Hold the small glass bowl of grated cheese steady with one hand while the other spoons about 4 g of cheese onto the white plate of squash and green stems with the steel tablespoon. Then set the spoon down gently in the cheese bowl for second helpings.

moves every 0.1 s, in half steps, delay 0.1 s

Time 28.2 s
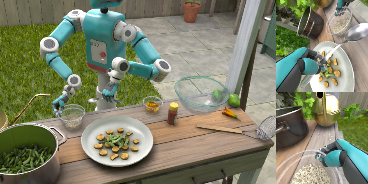C535 R429714507520556420402517489000t510527581i514533583m501532582r492529580l482530572e409668571 L481694510515599500567490573000t508470579i513473575m505478551r495477567l487475536e535675547

L441452464476516479500
L439454458472510477500
Rm502492496r501497499 L441458451472504477500
L444462449473500476500
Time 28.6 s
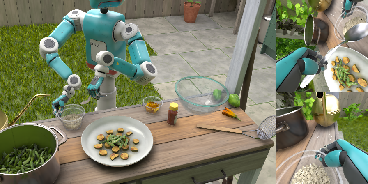C535 R429714507520556420402518489000t510527581i514533583m501532582r492529580l482530572e409668571 L469684501530593480573491568000t508470579i513473575m505478551r495477567l487475536e519673537

L453470456479498479500
L468478470485498486500
L483488483491498492500
L493494495
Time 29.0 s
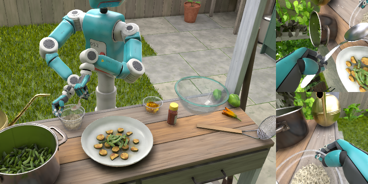C535 R429714507520556420402518488000t510527581i514533583m503532583r492529580l482530572e409668571 L461679491542585468571491570000t508470579i513473575m505478551r495477567l487475536e505668532

hold
hold
hold
hold
L498506504499500499500
